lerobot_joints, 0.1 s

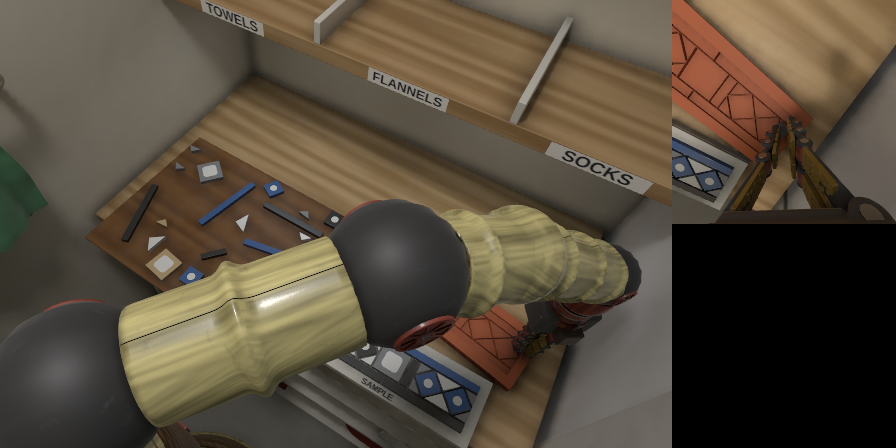R joints 38 54 21 54 1 51 108, 634 -461 36, 0 1 -100, 55 -83 -1, 10. Torso joints 263. Base. Camera 193 -290 845, 49 27 -83, 52 -85 3
{"j1.pos": 37.6, "j2.pos": 53.6, "j3.pos": 21.5, "j4.pos": 53.5, "j5.pos": 0.8, "j6.pos": 51.4, "j7.pos": 108.5, "grip.pos": 8, "t1.pos": 263.0, "forward.pos": 0.0, "left.pos": 0.0, "turn_left.pos": 0.0}

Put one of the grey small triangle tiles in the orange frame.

{"j1.pos": 37.6, "j2.pos": 53.8, "j3.pos": 21.5, "j4.pos": 53.5, "j5.pos": 0.8, "j6.pos": 51.4, "j7.pos": 108.5, "grip.pos": 12, "t1.pos": 262.9, "forward.pos": 0.0, "left.pos": 0.0, "turn_left.pos": 0.0}
